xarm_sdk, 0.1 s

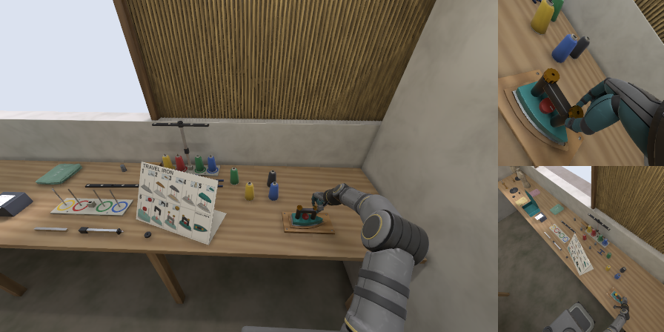R 630 -124 899, 1 0 -100, 96 27 1, 15, tips 15 20 105, 13 57 106, 6 37 59. Base. Camera 27 162 1575, 80 3 -59, 4 -100 0
arm.set_servo_cartesian([629.9, -124.3, 899.5, 179.7, 0.2, 105.7])
arm.set_gripper_position(158)
arm.move_thumb(14.6, 19.5, 104.6)
arm.move_index(12.6, 57.2, 105.7)
arm.move_middle(5.9, 37.1, 59.0)
base.move(0.0, 0.0, 0.0)

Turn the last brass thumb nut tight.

arm.set_servo_cartesian([629.9, -124.6, 899.5, 179.7, 0.2, 105.6])
arm.set_gripper_position(185)
arm.move_thumb(5.0, 18.5, 104.6)
arm.move_index(20.6, 57.1, 105.7)
arm.move_middle(5.9, 37.1, 58.2)
base.move(-0.1, -0.3, 0.0)
